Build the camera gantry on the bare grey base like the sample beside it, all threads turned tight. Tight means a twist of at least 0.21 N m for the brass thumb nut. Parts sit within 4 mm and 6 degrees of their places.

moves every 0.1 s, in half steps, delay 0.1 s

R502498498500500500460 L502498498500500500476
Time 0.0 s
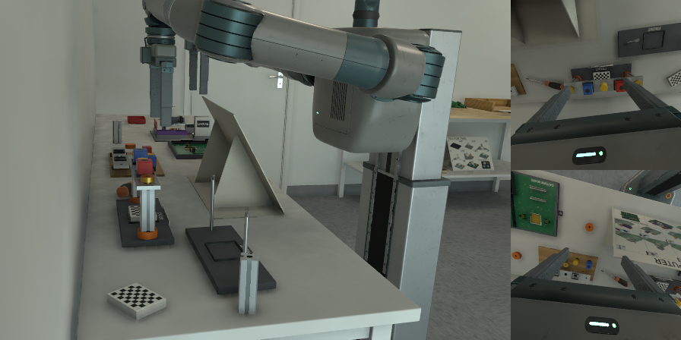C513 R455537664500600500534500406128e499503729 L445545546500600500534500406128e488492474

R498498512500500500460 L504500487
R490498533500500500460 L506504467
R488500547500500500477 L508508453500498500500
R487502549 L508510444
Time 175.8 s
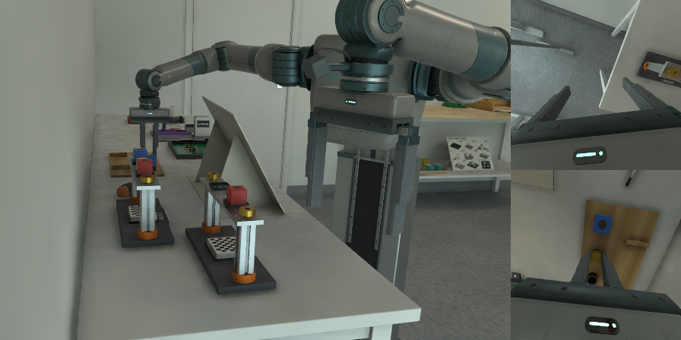C513 R414598673500600500404500471026e473509731 L535555416501600500434501575127e605501463

R502482500
R502466498
R508448489
R514436476502498500500
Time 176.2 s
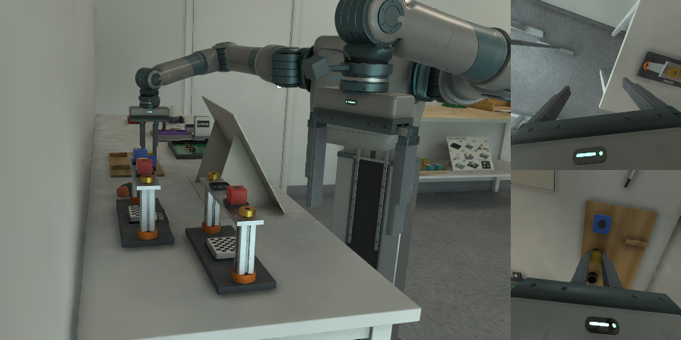C513 R413596673500600500404500471026e474509731 L535555416501600500434501575127e604502463

R526434444502494500500
R540438412500490500500e465498480
R548450387500484500500e445506466
R554458373500480500500e434506458
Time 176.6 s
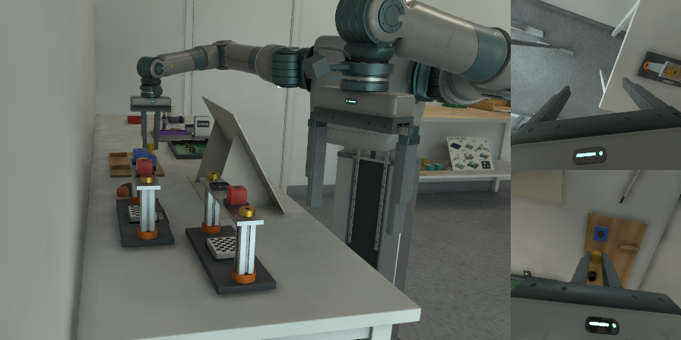C513 R417587666500600500405500469026e472508730 L535555416501600500434501575127e604502463

R557466368500472500500e422510448
R560470366498468500500
R560470366498464500500
R560472366498462498500
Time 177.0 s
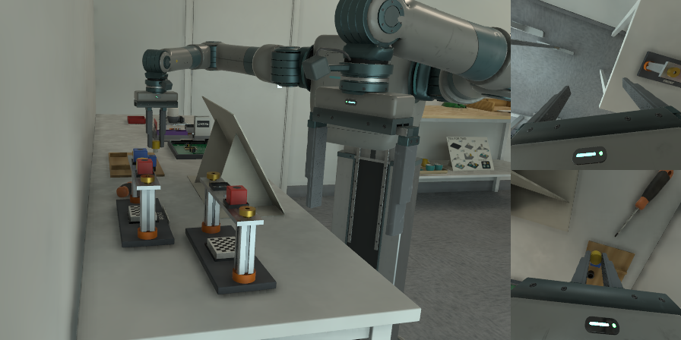C513 R425581646499600501410500456026e461509723 L535555416501600500434501575127e604501463

R560472366500462498500
R560472364500460498500
R560472364500460500500
R560472364498460500500
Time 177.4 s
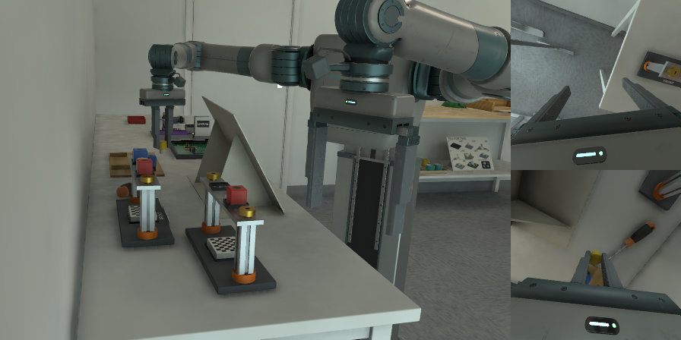C513 R434577625500600501421500439026e446510709 L535555416501600500434501575127e605501463

R560472364498460500500
R560472364498462500500
R560470364500462500500
R560470364500462500500e432498330 Le492502501
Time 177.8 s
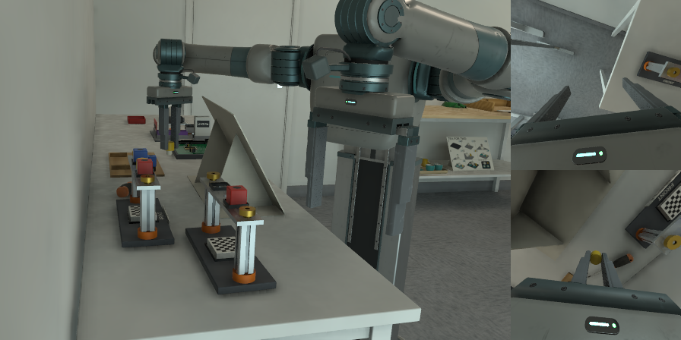C513 R443573603500600500436500423026e431511687 L535555416501600500434501575127e605501463

R560470364500460500500e443496326
R560472366498460500500e459488326
R560472366498460500500
R560472366498460500500
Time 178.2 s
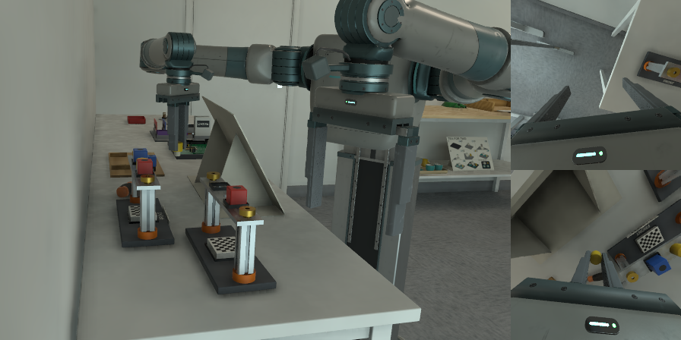C513 R452569582500600501454500411026e421511660 L535555416501600500434501575127e605502463

R560470364500460500500
R560472364500462500500
R560472364500462500500
R560472366498462500500
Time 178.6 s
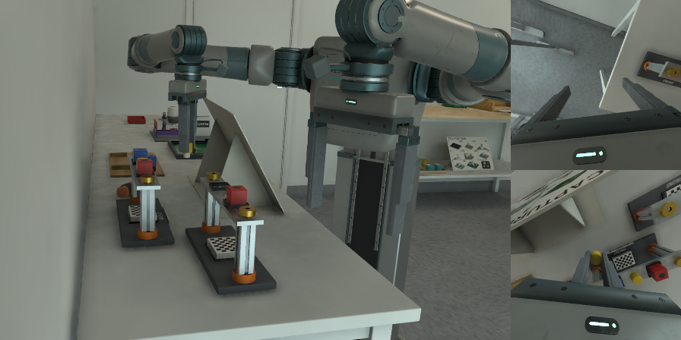C513 R461565560500600501474501403026e419508633 L535555416501600500434501575127e605502463

R560472366498460500500
R560472366498460502500e538484350
R560472366498460502500e545482356
R560472366498460502500e552476363
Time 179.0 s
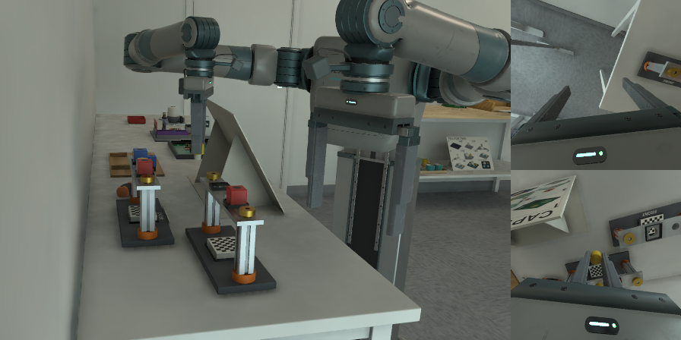C513 R470561539500600501495501400026e423506608 L535555416501600500434501575127e605502463

R560472366498462500500e560484366
R558474366498464500500e567486370
R558476366498468500500e572488377
R557484368498472500500
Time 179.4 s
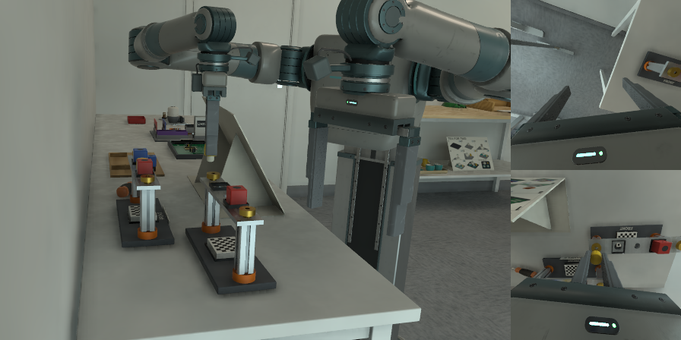C513 R478557520500600501514501401026e432503587 L535555416501600500434501575127e605501463

R554502377498480502500
R547522391498486502500
R532542420
R521554451
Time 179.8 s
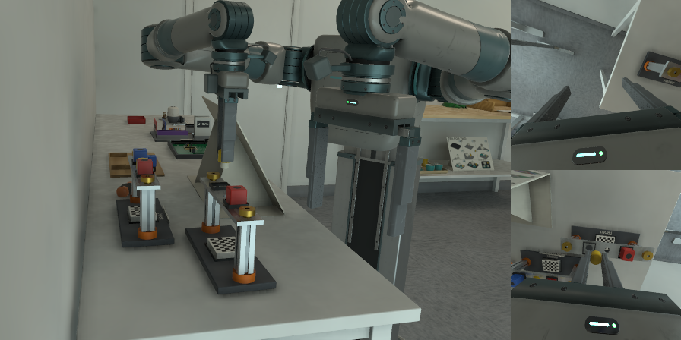C513 R488556497500600501529501404026e444502569 L535555416500600500434501575127e605501463

R508548477496498499500
R503534494
R500518500
R500510502
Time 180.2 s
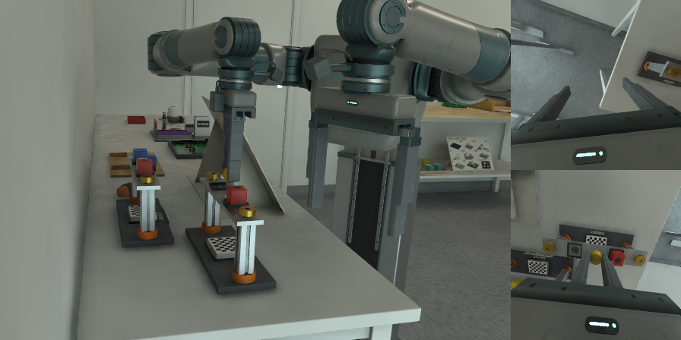C513 R490564491500600500531500405026e448506564 L535555416500600500434500575127e605501463

hold
hold
hold
R499498504
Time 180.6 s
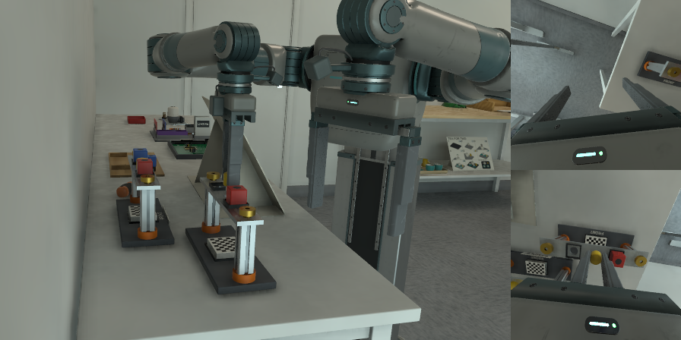C513 R490565491500600500531500405026e448507564 L535555416500600500434500575127e605501463

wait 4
R499498506
hold
hold
hold
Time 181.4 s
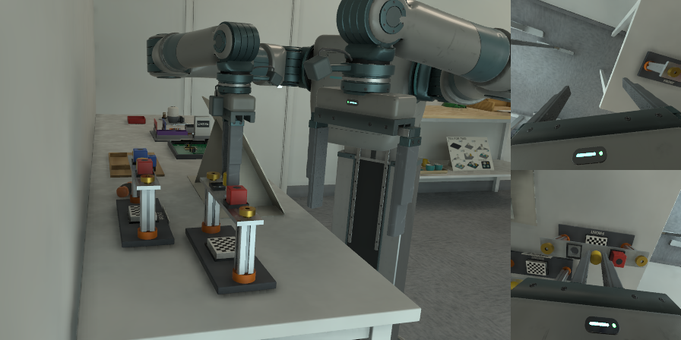C513 R490565491500600500531500405026e448507565 L535555416500600500434500575127e605501463

hold
R497500504
R495504503
R494508501
R496510501
R498512502
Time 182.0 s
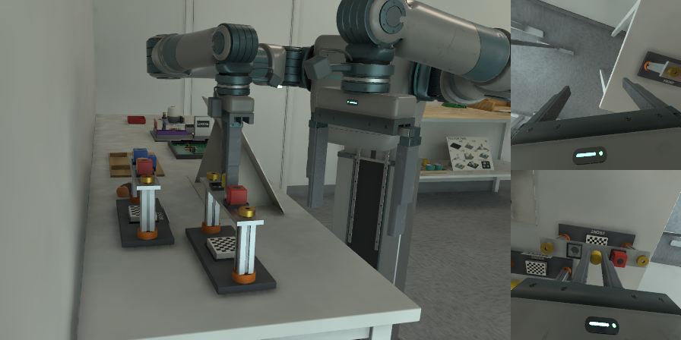C513 R489566491500600500531500405026e447507565 L535555416500600500434500575127e605501463

R500512502
R500514502
R500514502
R499514504
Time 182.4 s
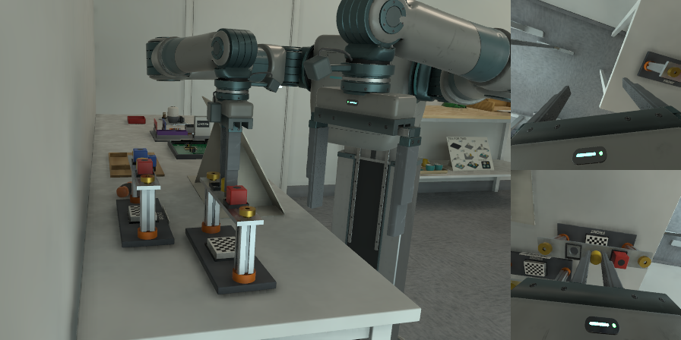C513 R489568491500600500531500405026e447509565 L535555416500600500434500575127e605501463

R499512504
R499512504
hold
hold
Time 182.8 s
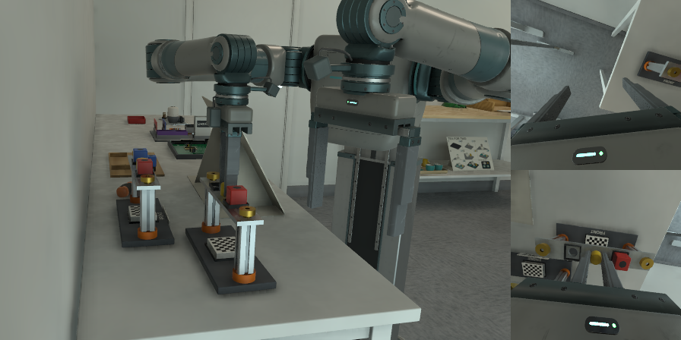C513 R489571491500600500531500405026e447510565 L535555416500600500434500575127e605501463

hold
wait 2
R502500502502500500516
hold
hold
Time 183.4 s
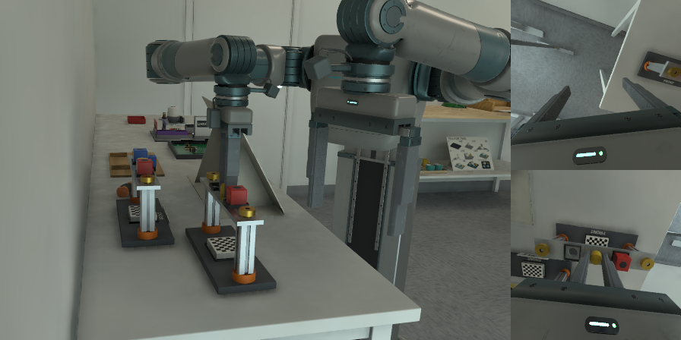C513 R489571491500600500531500405042e447511565 L535555416500600500434500575127e605501463

hold
R500492502
R499474504
R499454506
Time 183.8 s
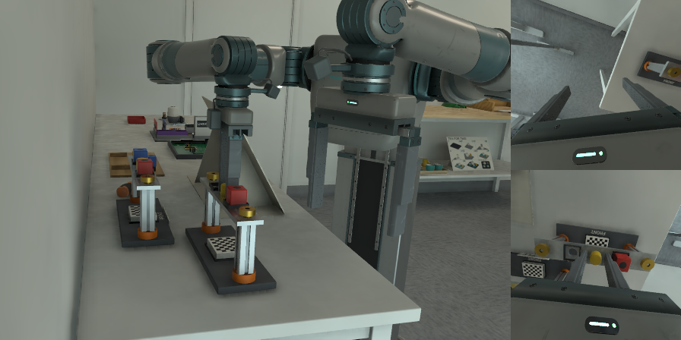C513 R489571491500600501531501405042e447510565 L535555416500600500434500575127e605501463

R495440517498502500500
R486440536498504500514
R471452572500508500500
R458472604500512500500
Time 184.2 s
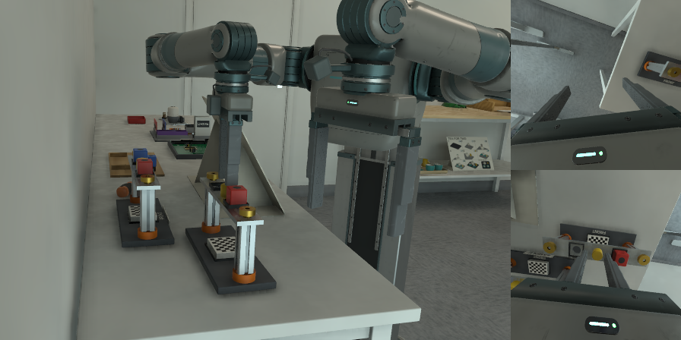C513 R489564493500600500530500405047e446506566 L535555416500600500434500575127e605501463

R447488627500520500500
R441500640500528500500
R440508646502536500500
R442512646502542500500
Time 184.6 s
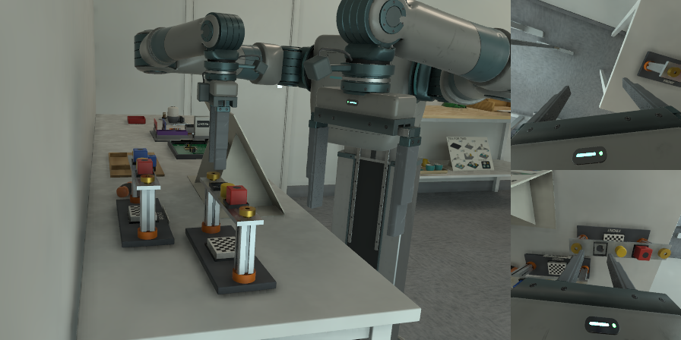C513 R481561510500600499521500402056e435505581 L535555416500600500434500575127e605501463

R442514646502546498500e440512638
R442516646502548498500e447508643
R440516648502548498500
R442516646502548500500
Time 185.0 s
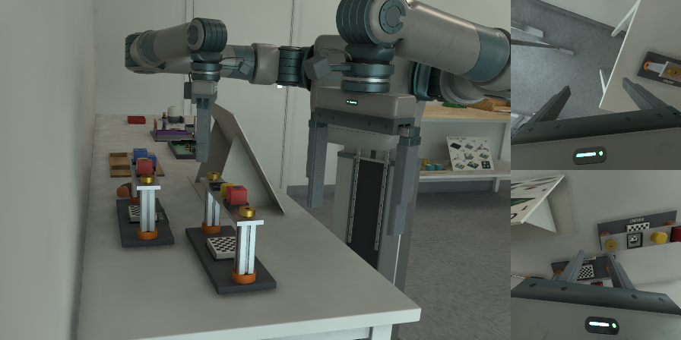C513 R471563532500600500498500400056e425507603 L535555416500600500434500575127e605501463

R442516646502546500500
R442514644502546500500
R442514644502546500500
R444514645502546500500
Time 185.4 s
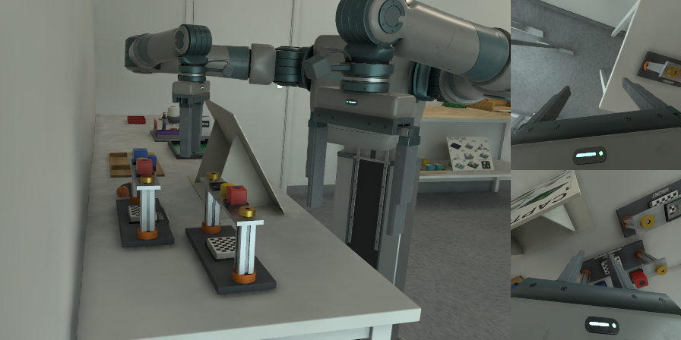C513 R463565552500600500476500403056e420509628 L535555416501600500434500575127e605502463

R444514645500548500500
R444514645500548500500
R442514644502546500500
R442514644502546500500
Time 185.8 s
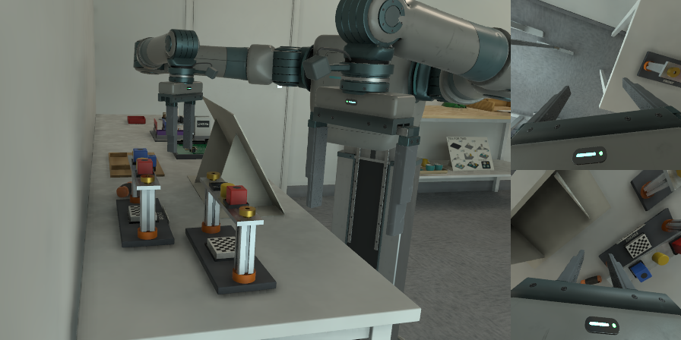C513 R452568577500600500449499414056e421511656 L535555416501600500434501575127e605502463

R442514644502546500500
R444514645502546500500
R445514643500548500500
R445514643500548500500
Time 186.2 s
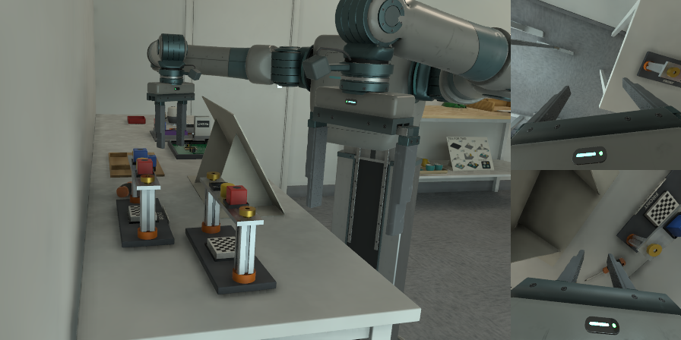C513 R443571600500600500429500430056e429511684 L535555416501600500434501575127e605502463

R443512642502546502500e592496634 Le490502500
R442512644502546502500e596498622
R444514645502544500500e597500608
R445516643502540500500e596500600
